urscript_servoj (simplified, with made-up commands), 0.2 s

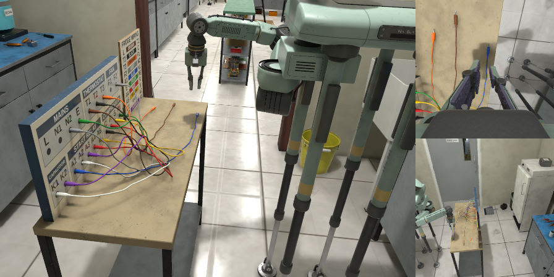R joints 103 106 -70 123 107 -99 107, 521 -259 941, 2 -14 -99, -100 -10 -1, 19. Torso joints 595. Base. Camera 364 1019 1410, 6 -87 -49, -99 -10 4
servoj([1.8034, 1.8486, -1.2204, 2.1472, 1.8612, -1.7358, 1.8743])
rq_move(214)
set_torso([0.595])
set_base([0.000, 0.000, 0.0000])

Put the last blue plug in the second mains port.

servoj([1.8354, 1.8029, -1.2986, 2.1574, 1.7814, -1.7012, 1.8949])
set_torso([0.596])
set_base([0.000, 0.000, -0.0003])
